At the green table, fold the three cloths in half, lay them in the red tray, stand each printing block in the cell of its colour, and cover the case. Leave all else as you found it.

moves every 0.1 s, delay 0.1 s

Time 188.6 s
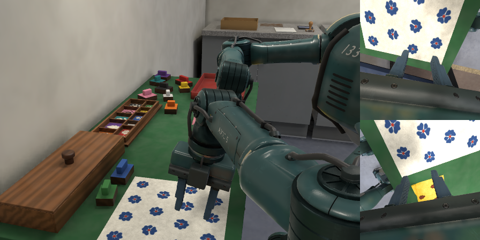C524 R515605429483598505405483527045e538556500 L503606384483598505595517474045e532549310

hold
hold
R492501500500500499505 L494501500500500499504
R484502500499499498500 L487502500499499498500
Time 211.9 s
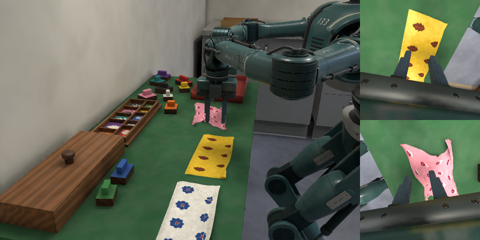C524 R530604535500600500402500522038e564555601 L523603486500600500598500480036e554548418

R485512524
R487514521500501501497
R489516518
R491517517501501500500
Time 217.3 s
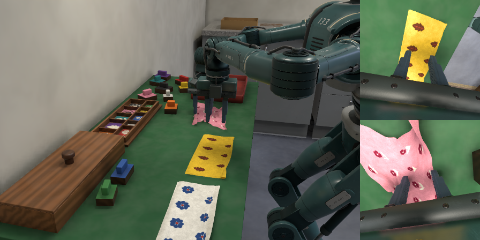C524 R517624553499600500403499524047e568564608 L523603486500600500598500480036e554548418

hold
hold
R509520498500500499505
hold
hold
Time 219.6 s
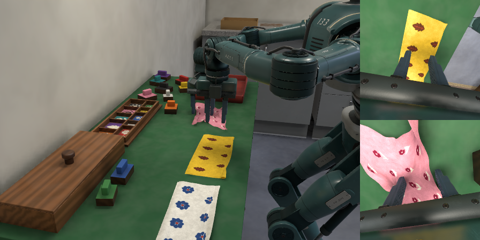C524 R518624553501600500403501524060e568564608 L523603486500600500598500480036e554548418

R500488501
R501489501
R502492500
R501496500
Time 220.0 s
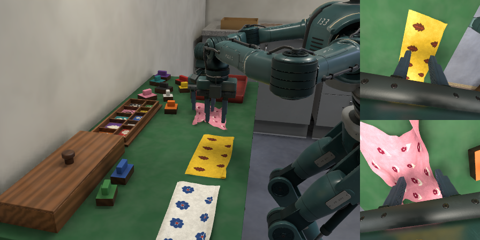C524 R518619553500600500403500524060e568562609 L523603486500600500598500480036e554548418

hold
hold
hold
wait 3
R499499501500503500504 L502500503500497500505
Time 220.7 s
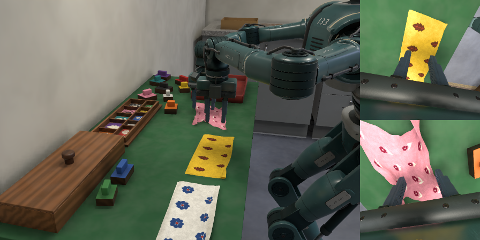C524 R518618553500600500403500524060e568561609 L523603486500600500598500480036e554548418

R498496502501507499503 L504500507501493501500
R498494503501509498500 L506501509501490502500
R498493503500510498500 L506501510501489502505
R497492504500512498500 L507501513501487501500
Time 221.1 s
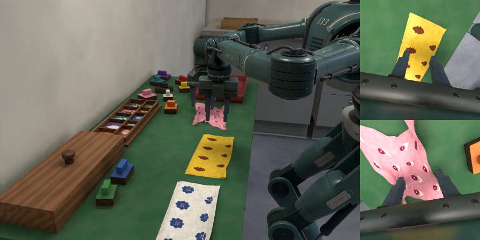C524 R518617554502600501405501532063e567560609 L524603489498600501599502489041e553548419

R496492505500514498505 L508501515501485501505
R496492504500515497500 L509501517502483502500
R496492505501517497503 L509501519502482503506
R497492504501518497500 L508501520502481503500
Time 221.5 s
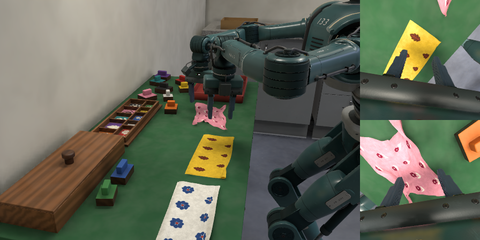C524 R516613555505600500413505550068e567559608 L527603495496600502599504510051e551549421

R497493504500518497503 L507502521502481502505
R498495503500518497500 L507502521502481502500
R498496502501517497500 L506501521502481503504
R499498500501516497500 L505501521502482502500e489500518
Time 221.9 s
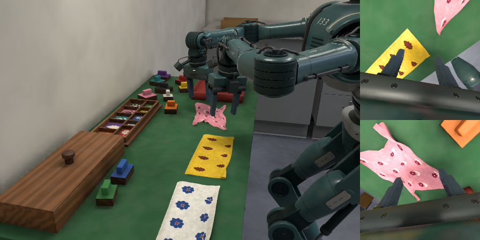C524 R515610557509600498430508571074e566558607 L530604503491600503592507537062e546550428

R500499500501515497503 L504502520502483502504e490500517
R501501500501513498500 L504503519502484502500e491502518
R501501500502512498500e499502498 L504503519502484502503e492503518
R500502500502512498500 L503504520503484501500e491503520
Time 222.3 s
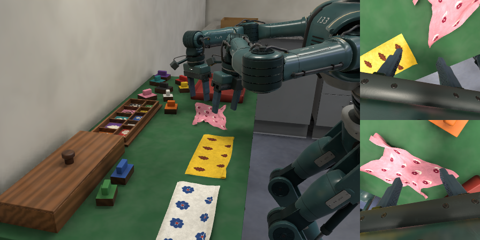C524 R515609557513599498447509584077e566557606 L532605512487599503580509560070e542550435

R500501500502513497500 L502504521503484501504
R500501500502514497500 L502505523503483502500
R501502499503514497504 L502507524503481502504
R501504499503515497500 L502509525503481502500
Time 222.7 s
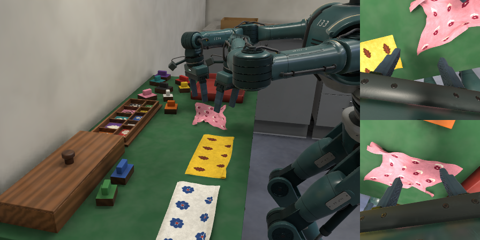C524 R515610557516599498465508593077e565558605 L533606521484599504563508577077e538552444

R501505499503515497500 L501509527503481502504
R500505499502515497500 L500509527504481502500
R500506498502515498503 L499510527504481502503
R500506498503514498500 L499510525503482502500
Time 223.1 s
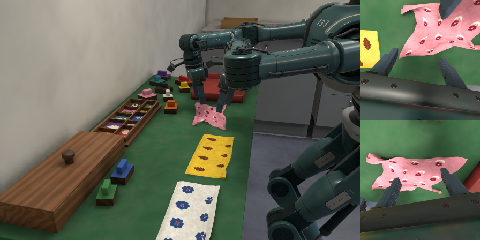C524 R515612557520598498486505599081e565559602 L534610532480598503539505592085e535556456

R500507498503512498500 L499509523502484502500
R500507498502510498500 L498508520502486501500
R500506498501509498500 L498508518503488501504
R500505498501508498500 L498506516503490501500
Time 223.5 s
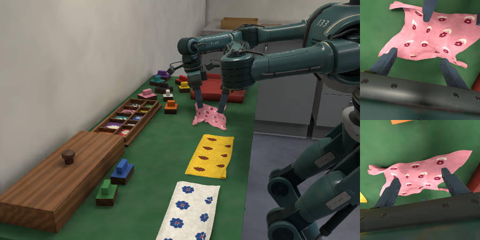C524 R515615556522597498504502600084e564561600 L533614542477597501516502599088e534559467

R500505498501507499504 L499505513502492501500
L500503507
R500501500500501500497
L500500500500500500500
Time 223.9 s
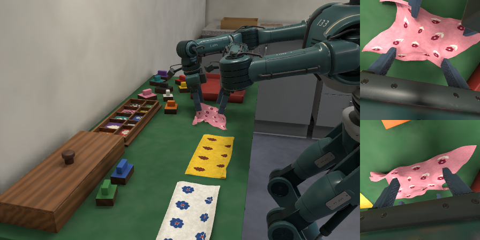C524 R516617555524597496514500599088e564562599 L532616547476597501504500600092e534562472

hold
hold
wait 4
R500499501
hold
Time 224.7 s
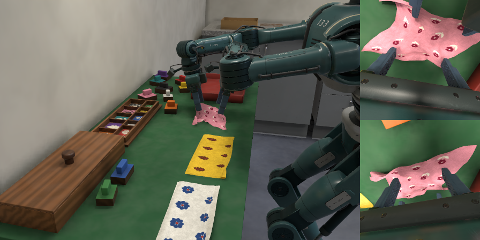C524 R516616555524597496514500599085e564562599 L532616547476597501504500600092e534562472

hold
hold
R500505500 L500505500
R500510500 L500510500
R501513500 L500512500
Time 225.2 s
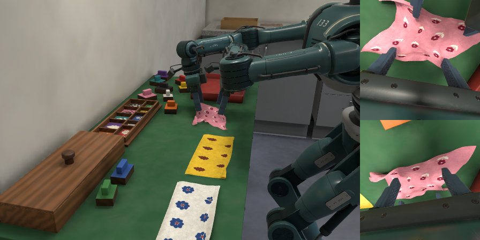C524 R516617555524597496514500599085e564562600 L532618547476597501504500600092e535562472

R501511500 L500511500
R501507500 L500507500
R500503500
hold
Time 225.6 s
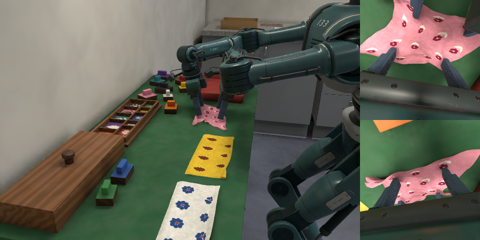C524 R516621555524597496514500599085e565564599 L532621547476597501504500600092e535564472

hold
R500502500 L500502500
R500503500 L500504500
R500505500 L500505500
R500505500 L500505500
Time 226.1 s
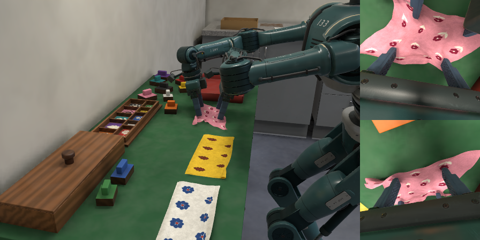C524 R516622555524597496514500599085e565564599 L532622547476597501504500600092e535565472

R500505500 L500505500
R500504500 L500504500
R500505500 L500504500
hold
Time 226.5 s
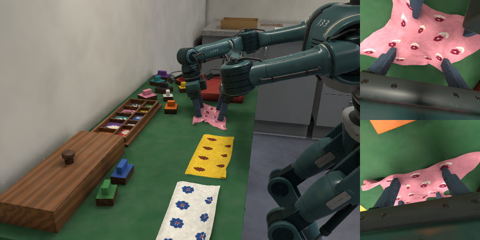C524 R516623555524597497514500599085e565565599 L532623547476597501504500600092e535565472

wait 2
L501504500
R499504500 L502504500
L503504500
R498504501 L504504499
R497505501 L505504499500501499500
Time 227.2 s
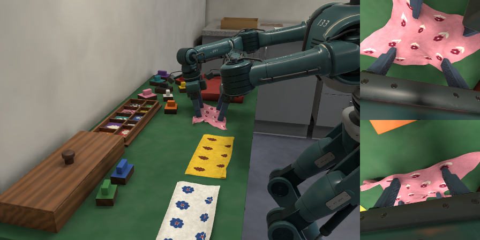C524 R516623555524597497514500599085e565565598 L532623547475597501504500600092e535565472

R496505501500501500500 L506504499
L506504499
R496505501 L505504498
R496505502 L505504498500501499500
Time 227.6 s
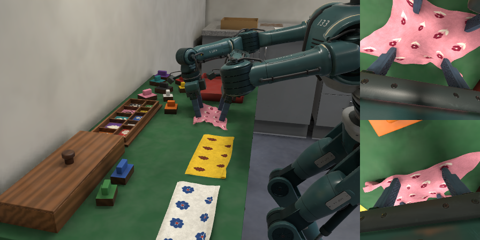C524 R515623555525597497514500599085e564564597 L534623547475597501505500600092e535565472

R495505502 L505504498
L505504498
R496505502 L505504499
R495505502500501501500 L506504499
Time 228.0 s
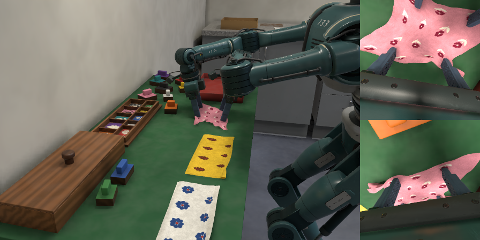C524 R515623555525597497514500599085e564564597 L535623547475597502506500600092e535566472

L507504498500501499500
R495505502 L506504498
L505504498
R496505502 L504504499500500498500
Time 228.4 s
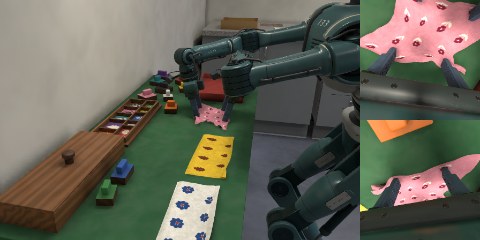C524 R514623555525597497515500599085e564564596 L537623546474597502507500600092e535566472

R496505502 L504504499
hold
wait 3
L503504499
R497505502 L504504499
